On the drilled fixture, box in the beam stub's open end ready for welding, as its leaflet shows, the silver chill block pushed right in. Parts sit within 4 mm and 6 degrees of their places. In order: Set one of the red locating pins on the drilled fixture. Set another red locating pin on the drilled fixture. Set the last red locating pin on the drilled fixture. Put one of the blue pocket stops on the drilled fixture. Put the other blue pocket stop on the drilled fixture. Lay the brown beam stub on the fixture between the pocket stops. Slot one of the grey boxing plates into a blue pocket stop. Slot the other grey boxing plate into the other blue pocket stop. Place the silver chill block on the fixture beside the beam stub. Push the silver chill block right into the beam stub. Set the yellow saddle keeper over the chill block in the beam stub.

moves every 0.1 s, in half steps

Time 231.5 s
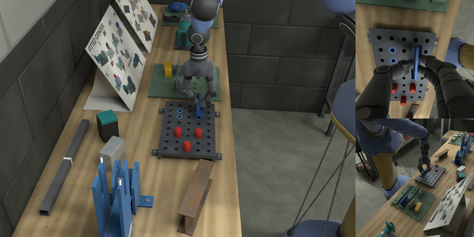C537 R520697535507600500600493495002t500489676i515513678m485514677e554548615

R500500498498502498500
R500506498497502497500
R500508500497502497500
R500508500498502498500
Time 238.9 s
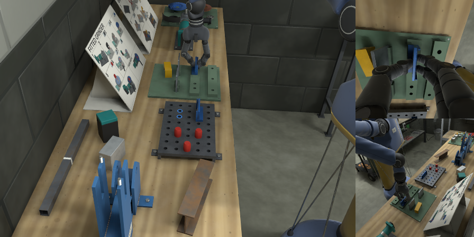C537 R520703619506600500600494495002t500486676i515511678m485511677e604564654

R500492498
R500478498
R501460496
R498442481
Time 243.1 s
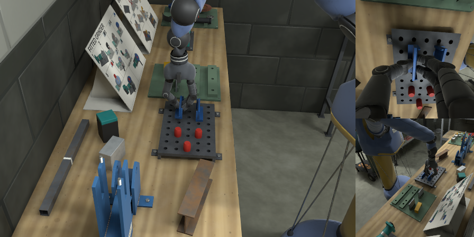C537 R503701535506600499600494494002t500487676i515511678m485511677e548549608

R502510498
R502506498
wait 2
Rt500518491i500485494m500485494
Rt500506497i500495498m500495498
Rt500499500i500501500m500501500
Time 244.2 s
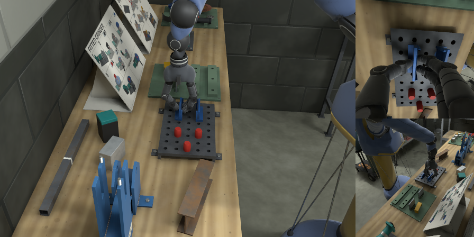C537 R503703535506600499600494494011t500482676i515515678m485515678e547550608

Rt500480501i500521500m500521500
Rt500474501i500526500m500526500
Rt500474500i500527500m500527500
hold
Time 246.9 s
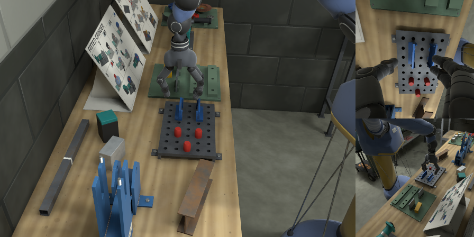C537 R503688535506600499600494494082t500447677i515552678m485552678e554543610

B500500505
B500500518
B500500535
B500500550
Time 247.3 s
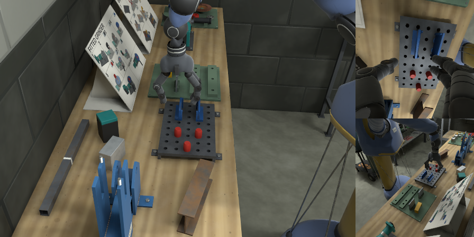C537 R499688522506600500600494502082t500447677i515552678m485552678e547543603

R503498497 B500500559
B500500562
B500500560
B500500550
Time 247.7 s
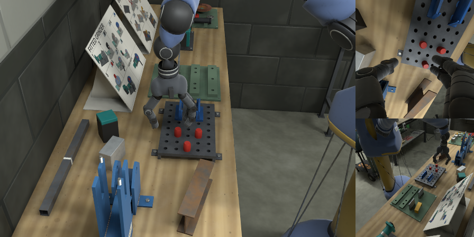C537 R494688490506600501598494519082t500447677i515552678m485552678e527543578

B500500535
B500500517
hold
hold
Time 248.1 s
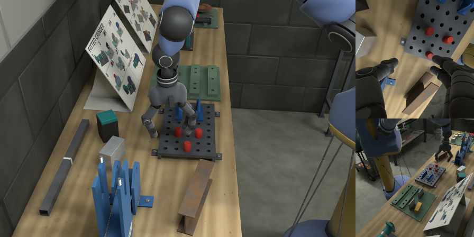C537 R494688482506600501597494524082t500447677i515552678m485552678e521543568

hold
hold
R503476497
R506452493500502500500
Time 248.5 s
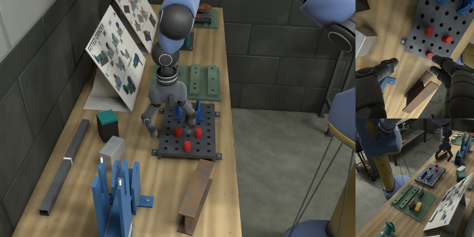C537 R494685481506600501597494524082t500447677i515552678m485552678e521542569

R513430478500508500500
R521424460500514498500
R529438435500520498500
R536460416501526496500
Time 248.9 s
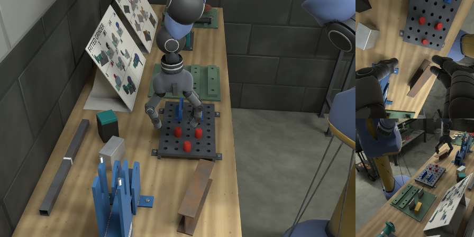C537 R499672471507600500599493512082t500447677i515552678m485552678e525535565

R540482407501530496500
R543492403499532496500e465522445
R544498407499532496500e457542453
R541502409498532498500e463532444
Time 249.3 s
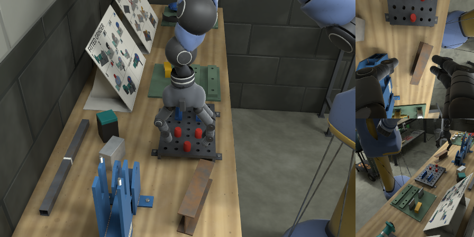C537 R507671451509600499599491488082t500447677i515552678m485552678e519536552

R541516409498530498500e467522431
R540532415498528498500e467526429
R529550437498520498500
R519560463497512497500
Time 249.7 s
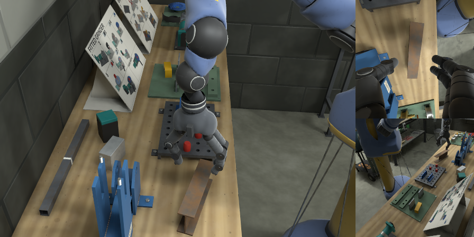C537 R514679435510599498595490471082t500447677i515552678m485552678e512540535

R509550486496506499500
R505534497
R502520498
R502512500
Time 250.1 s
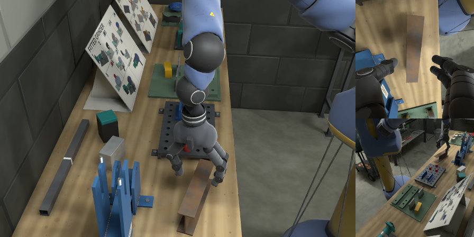C537 R514687434511599497594489469082t500447677i515552678m485552678e509545532

R502508500
R502508500
R502508500
R502508500
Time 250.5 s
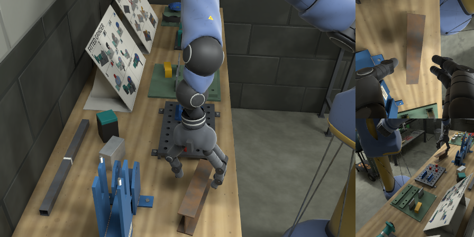C537 R514689434511599496594489469082t500447677i515552678m485552678e509546532

hold
hold
hold
R505514497t500505500i500495500m500495500
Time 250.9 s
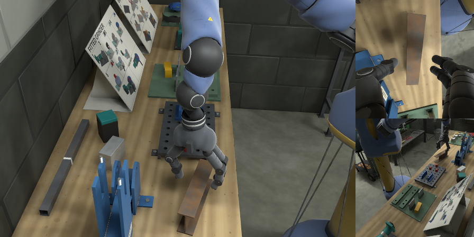C537 R514690434511599496594489469082t500447677i515552678m485552678e508546532

R503530495
R503542497i500495500m500495500
R500546498t500505500i500495500m500495500e482538490
R502550500t500505500i500495500m500495500
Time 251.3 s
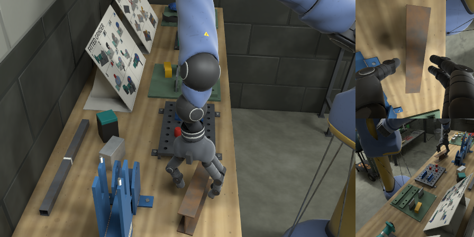C537 R514700433511599497594489469070t500453677i515546678m485546678e505551528

R502548500t500505500i500495500m500495500
R504540499t500505500i500495500m500495500
R504530499t500505500i500495500m500495500
R504516501t500505500i500495500m500495500
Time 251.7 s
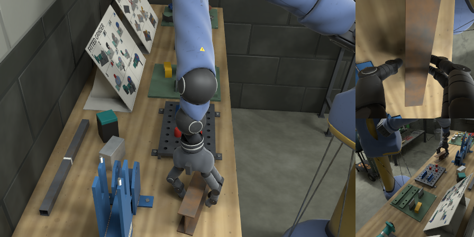C537 R514708433511599497594489469058t500459677i515540678m485540678e503557525

R502504500t500505500i500495500m500495500
R502498500t500505500i500495500m500495500
Rt500506500i500495500m500495500
Rt500506500i500495500m500495500
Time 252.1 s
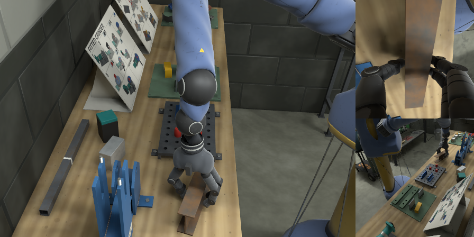C537 R514709433511599496594489469046t500466677i515534678m485535678e502558525

Rt500506500i500495500m500495500
Rt500506500i500495500m500495500
Rt500506500i500495500m500495500
Rt500506500i500495500m500495500
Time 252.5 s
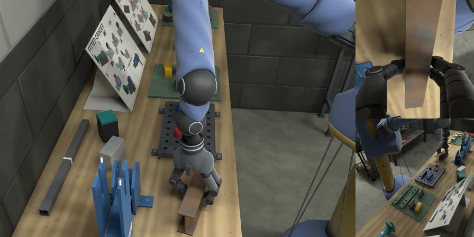C537 R514709433511599496594489469033t500473677i515529678m485529678e503558525

Rt500506500i500495500m500495500
Rt500506500i500495500m500495500
Rt500506500i500495500m500495500
Rt500506500i500495500m500495500
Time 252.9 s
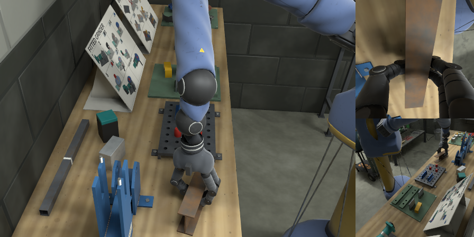C537 R514709433511599496594489469020t500480677i515523678m485523678e503558525

Rt500506500i500495500m500495500
Rt500506500i500495500m500495500
Rt500506500i500495500m500495500
Rt500506500i500495500m500495500
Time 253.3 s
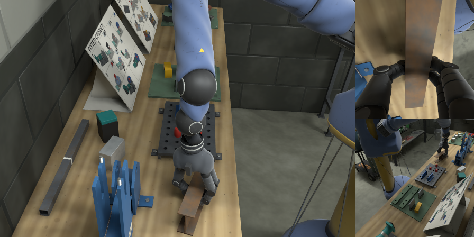C537 R514709433511599496594489469008t500487677i515517678m485517678e503558525

Rt500505500i500495500m500495500
Rt500500499i500495500m500495500
Ri500495500m500495500
Ri500495500m500495500
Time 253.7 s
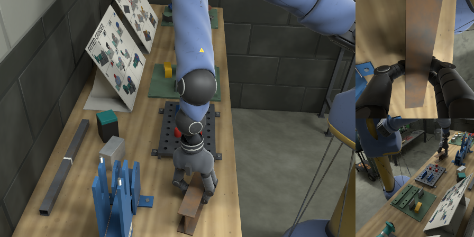C537 R514708433511599496594489469002t500487677i515512678m485512678e503558525

Ri500499500m500494500
Rt500510496i500494497m500493497
Rt500520491i500487494m500487493
Rt500527486i500481491m500481490
Rt500525486m500481490
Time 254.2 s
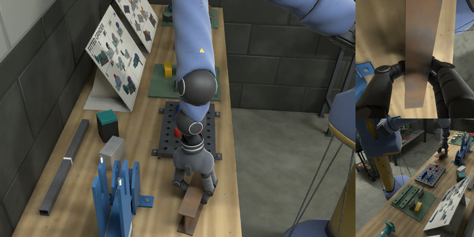C537 R514709433511599496594489469000t500490676i515510678m485510678e502558525

Ri500481491m500480490
Rt500524487
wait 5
R504494501
hold
hold
R502494498
R502490498
R502474498
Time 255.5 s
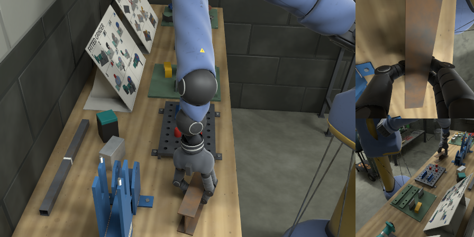C537 R514708433511599497594489469000t500490676i515510678m485510678e503557525

R502454498
R502428500e514470528
R503404507
R500396527500498500500
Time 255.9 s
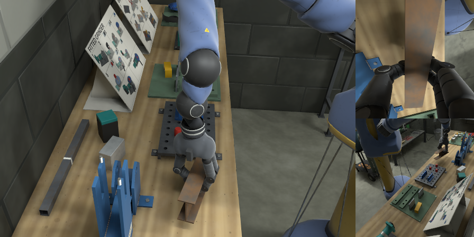C537 R514696434511599496594489469000t500490676i515510678m485510678e506551530

R499402549500496500500
R499430576500492498500
R497456596500490498500e524500602
R496480606500490500500
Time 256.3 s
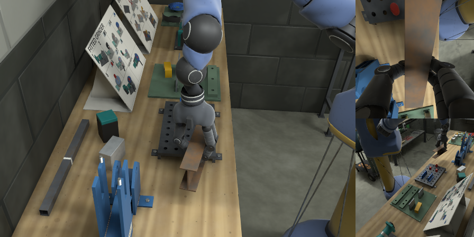C537 R513682452511599497596488475000t500490676i515510677m485510678e513544549

R494490607502490500500
R496492608502490500500
R496492606502490500500
R497492610502490500500e533536608
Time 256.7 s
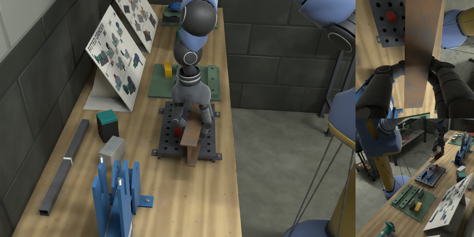C537 R512682475511599497598489482000t500490676i515510678m485510678e520548572

R497492610502490500500e537544609
R495494610502490500500e541546608
R496492608502488500500e545550600
R497494604502490500500e547558601
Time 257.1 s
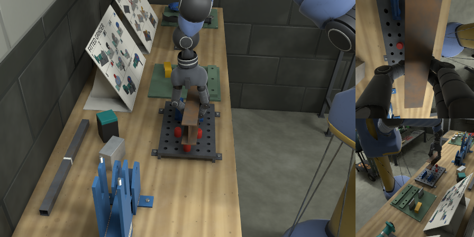C537 R511682499511599498599488490000t500490676i515510677m485510678e529558597

R496496598502490500500e545562590
R497502577502492500500e538538560
R498506555502494500500e529508533
R500506529e515488506
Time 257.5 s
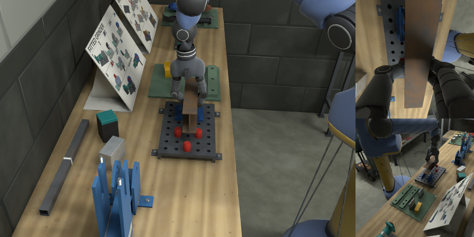C537 R510685514512599498599488495000t500490676i515510677m485510678e538567611

R500504508e505482495
R502500500e501490494
R502494500
hold
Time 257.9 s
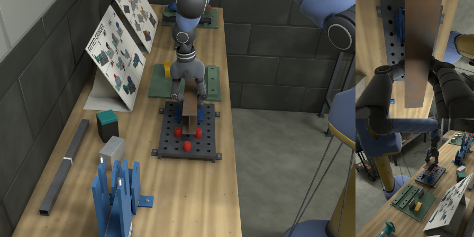C537 R510686515512599499599488495000t500490676i515510677m485510678e539564610

hold
hold
hold
hold
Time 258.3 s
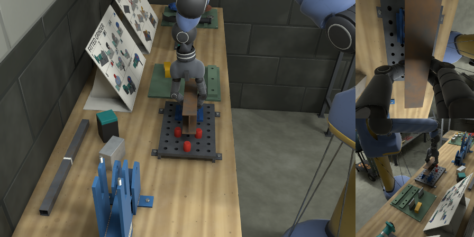C537 R510686515511599499599489494000t500490676i515510677m485510678e539564611

R500492498
hold
hold
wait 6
R502496500502500502500
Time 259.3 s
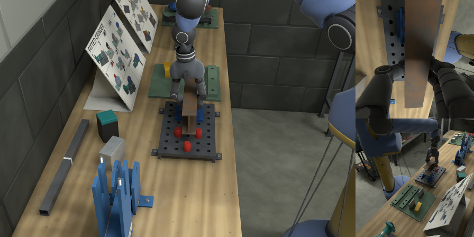C537 R510687515511599499599489494000t500490676i515510677m485510678e539564610

R502502502
R502504500500500502500
R502504498
R502502498
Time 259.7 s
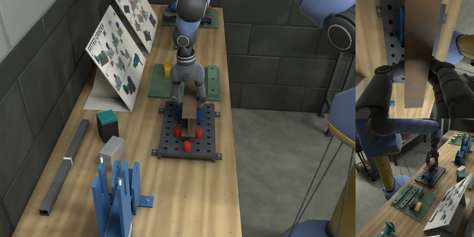C537 R510690515510599499599490495000t500490676i515510677m485510678e538565610

R502502500
hold
R502492498
hold
hold
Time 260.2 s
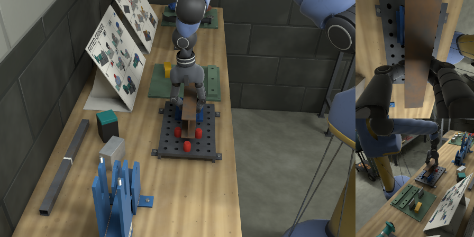C537 R510691515510599499599490494000t500490676i515510677m485510678e537565610

R502494500
R502498500
R502502498500500502500
R502502498
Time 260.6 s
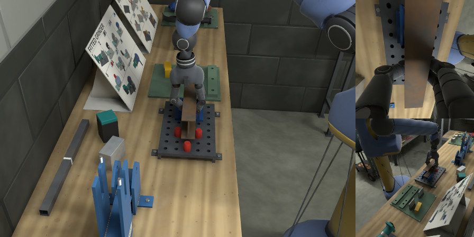C537 R510692515510600499599490495000t500490676i515510677m485510678e537566610

R504502499
R502502498
R502504498
R502506498
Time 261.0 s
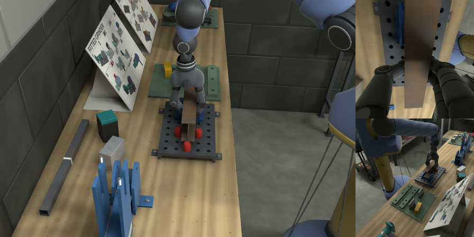C537 R510695515509600499599491495000t500490676i515510678m485510678e536567609

R502510498
R502512498
R500514498
R500514498
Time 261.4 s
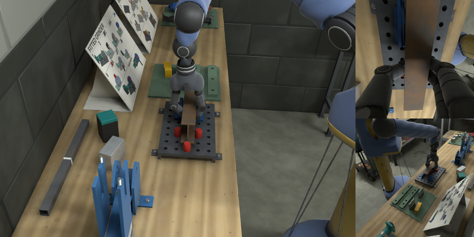C537 R510699515509600499599490495000t500490676i515510677m485510678e535568609

R502504498
hold
hold
R504502499t500518491i500485493m500485493
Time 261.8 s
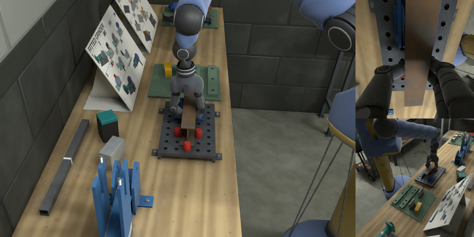C537 R510700515509600499599491495000t500490676i515510677m485510678e534569608

Rt500506497i500495498m500495498
R502500498t500499500i500501500m500501500
Rt500498500i500502500m500502500
Rt500497500i500503500m500503500
Rt500496500i500504500m500504500
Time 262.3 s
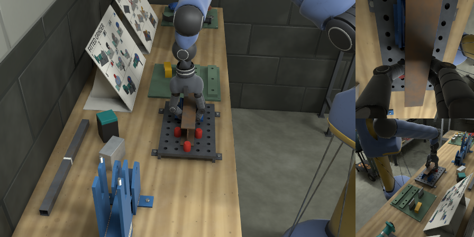C537 R510701515509600499599491495003t500487676i515513678m485512678e534569608

Rt500487500i500513500m500512500
R504496499t500480500i500520500m500519500
Rt500475500i500524500m500524500
hold
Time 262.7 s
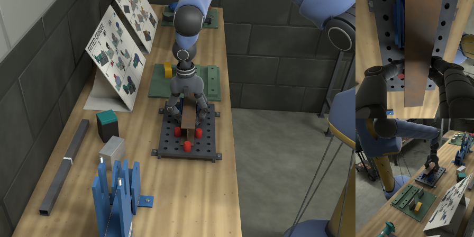C537 R510701515509600499599491495039t500468676i515531678m485530678e534569608

Rt500490500m500511500
hold
hold
hold
R502494500
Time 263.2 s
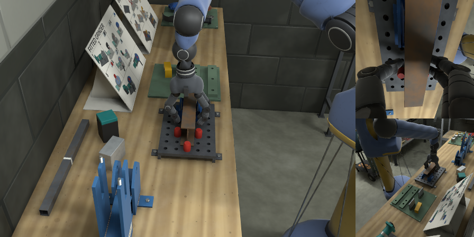C537 R510701515509600499599491495059t500459676i515540678m485540678e534569608

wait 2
R502496498
hold
R502494498
hold
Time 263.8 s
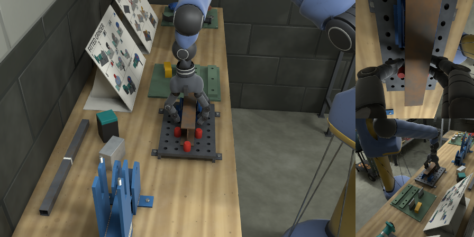C537 R510700515509600499599491495059t500459676i515540678m485540678e534568608

R504494499
hold
hold
R502496500
R502494500
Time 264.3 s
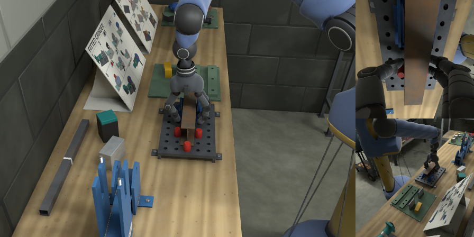C537 R510700515509600499599491495059t500459676i515540678m485540678e535568609

R502492498
R502480498
R502464498
R502450498
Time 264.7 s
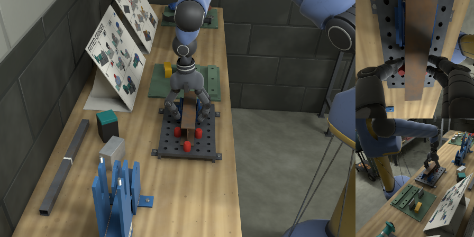C537 R510696515509600499599491495059t500459676i515540678m485540678e536567609

R502444498
R502452498
R502464500e512482503
R502480500e508484500
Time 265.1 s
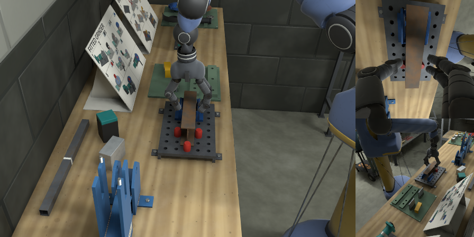C537 R510686515509600499599491494059t500459676i515540678m485540678e539563611

R502490498e504494501
Re500504502
hold
hold
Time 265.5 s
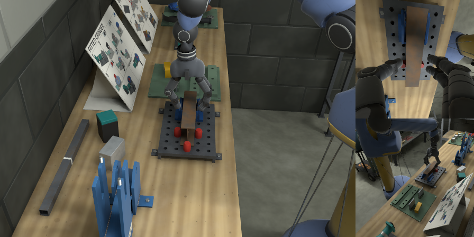C537 R510686515509600499599491495059t500459676i515540678m485540678e540561610

R502498498
R500494508t500508500i500492500m500492500e509500512
R498488528t500511500i500488500m500488500e526488520
R495486550t500512500i500488500m500488500e540490534
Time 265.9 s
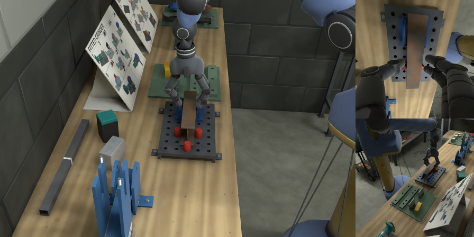C537 R509684519509600499599491494044t500466676i515532678m485532678e542560612

R494490562t500503500i500498500m500498500e547482535
R492494570t500501500i500499500m500499500e553454520
R490496582502500502500t500504499i500497499m500496499e561420502
R486496595t500515496i500488497m500487497e566430509
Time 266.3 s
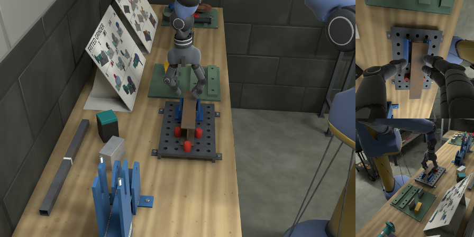C537 R507684536509600499599491494035t500471676i515529677m485528678e554550615

R485494603t500501500i500500501m500499500e564464525
R484496605t500508498i500494499m500494499e559482530
R486498608502500502500t500494503i500503502m500504502e554482525
R486498606t500496502e549480519
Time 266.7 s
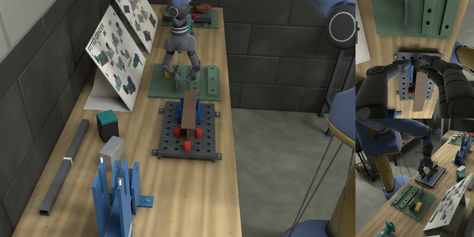C537 R503684559508600498600492494026t500476676i515525677m485524677e568543621

R487496604
R487496604502500502500
R486500597
R489504586
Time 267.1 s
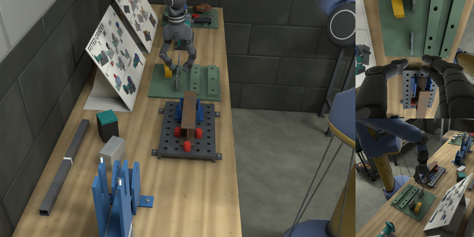C537 R500684580507600498600493494032t500472677i515526678m485526678e577539623

R492508562
R495510538503500503500
R500510516
R503508505
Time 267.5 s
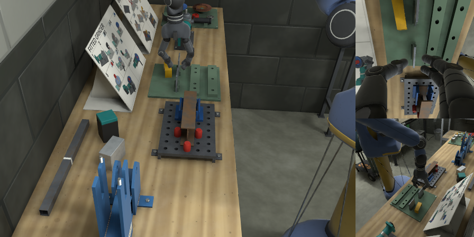C537 R499687588506600499600494494032t500472677i515526678m485526678e579539624

R502508498
R502508498
R502508498
R502506498
